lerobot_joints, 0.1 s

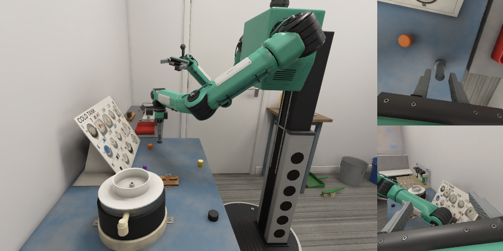R joints 8 27 12 124 -84 69 -52, 515 -224 431, 44 89 -8, 88 -42 21, 110. L joints 50 -5 -71 62 -135 89 64, 572 -121 68, -1 1 -100, 5 -100 -1, 35. Torso joints 814. Base. Camera 466 941 471, -5 -95 -32, -100 4 4
{"right_j1.pos": 8.3, "right_j2.pos": 27.4, "right_j3.pos": 12.0, "right_j4.pos": 124.3, "right_j5.pos": -83.9, "right_j6.pos": 69.1, "right_j7.pos": -51.7, "right_grip.pos": 100, "left_j1.pos": 50.1, "left_j2.pos": -5.1, "left_j3.pos": -71.1, "left_j4.pos": 62.2, "left_j5.pos": -135.0, "left_j6.pos": 88.5, "left_j7.pos": 64.1, "left_grip.pos": 32, "t1.pos": 814.0, "forward.pos": 0.0, "left.pos": 0.0, "turn_left.pos": 0.0}

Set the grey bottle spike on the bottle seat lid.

{"right_j1.pos": 8.3, "right_j2.pos": 27.4, "right_j3.pos": 12.0, "right_j4.pos": 124.3, "right_j5.pos": -83.9, "right_j6.pos": 69.1, "right_j7.pos": -51.7, "right_grip.pos": 100, "left_j1.pos": 49.1, "left_j2.pos": -5.7, "left_j3.pos": -71.9, "left_j4.pos": 59.4, "left_j5.pos": -135.6, "left_j6.pos": 85.7, "left_j7.pos": 63.1, "left_grip.pos": 32, "t1.pos": 814.1, "forward.pos": 0.1, "left.pos": 0.1, "turn_left.pos": 0.0}
